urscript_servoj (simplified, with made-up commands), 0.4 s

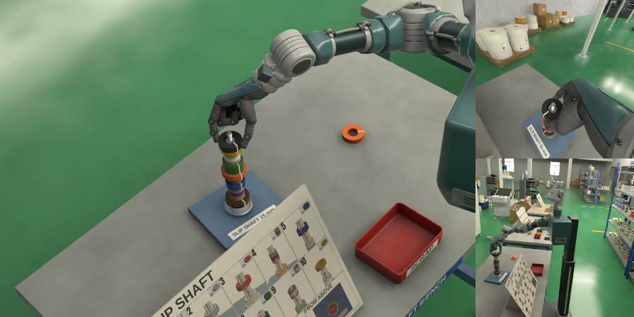R joints 56 36 -59 108 50 -62 66, 559 33 236, -7 50 -86, 99 13 -1, 28, tips 15 17 124, 15 75 125, 6 44 65, -10 40 58, -21 40 53. Torso joints 752. Base. Camera -86 976 1396, 38 -57 -73, -87 -48 -8
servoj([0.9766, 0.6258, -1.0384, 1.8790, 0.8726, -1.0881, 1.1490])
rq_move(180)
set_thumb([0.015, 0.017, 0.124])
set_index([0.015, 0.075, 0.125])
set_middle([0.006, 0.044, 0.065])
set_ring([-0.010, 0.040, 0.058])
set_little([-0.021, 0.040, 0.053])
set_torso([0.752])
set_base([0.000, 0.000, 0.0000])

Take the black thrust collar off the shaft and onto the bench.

servoj([0.9965, 0.6225, -1.0286, 1.8863, 0.8886, -1.1128, 1.1533])
rq_move(220)
set_thumb([0.016, 0.035, 0.121])
set_index([0.017, 0.059, 0.122])
set_middle([0.006, 0.045, 0.062])
set_ring([-0.011, 0.042, 0.057])
set_little([-0.021, 0.041, 0.052])
set_base([0.000, 0.000, -0.0003])
